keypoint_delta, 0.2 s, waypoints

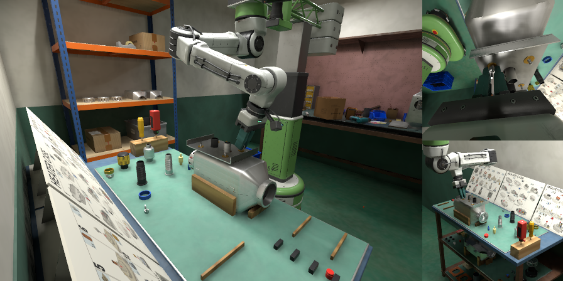R 107 217 648, -25 93 28, -74 0 -68, 12. Base. Camera 407, 1 30 95, 100 -2 0

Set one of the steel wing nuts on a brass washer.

R500501500515501513485501486 B500500500
